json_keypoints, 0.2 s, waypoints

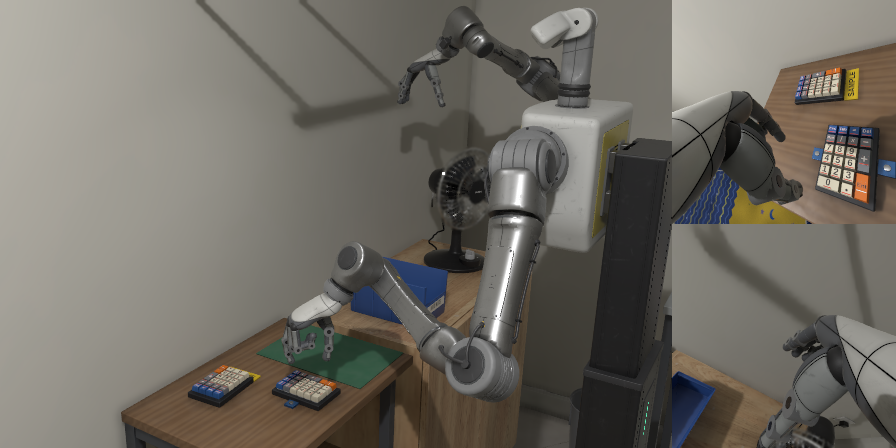R 535 -256 1382, 0 0 -100, 100 -6 0, 104, tips 9 -10 133, 25 112 135, 7 113 135, -11 113 131. L 433 423 927, -3 -2 -100, -73 -68 3, 37, tips 13 -14 134, 16 -88 135, 6 -47 80, -11 -44 71. Base. Camera -365 1536 1647, 52 -80 -30, -83 -55 1
{"right": {"points": [535.0, -255.9, 1502.0, 473.4, -251.7, 1382.0, 596.8, -259.5, 1382.1], "thumb": [8.8, -10.0, 133.1], "index": [24.9, 112.3, 134.9], "middle": [6.5, 112.7, 135.3], "ring": [-11.4, 113.2, 131.3]}, "left": {"points": [436.8, 424.9, 1047.3, 412.1, 403.4, 928.3, 454.1, 442.4, 926.4], "thumb": [12.6, -14.1, 134.3], "index": [16.2, -88.0, 135.5], "middle": [6.5, -47.2, 80.3], "ring": [-10.6, -43.7, 71.3]}, "base": [0.0, 0.0, 0.000]}

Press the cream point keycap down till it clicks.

{"right": {"points": [535.1, -256.5, 1502.0, 473.7, -252.5, 1381.8, 597.2, -260.3, 1382.1], "thumb": [8.8, -9.9, 133.1], "index": [24.9, 112.2, 134.9], "middle": [6.5, 112.7, 135.4], "ring": [-11.4, 113.0, 131.4]}, "left": {"points": [438.7, 447.7, 1074.1, 411.9, 433.6, 954.4, 463.1, 460.8, 953.8], "thumb": [13.1, -13.2, 134.3], "index": [16.2, -88.6, 135.5], "middle": [6.3, -46.7, 79.9], "ring": [-10.6, -43.7, 71.4]}, "base": [-0.2, 0.1, 0.000]}
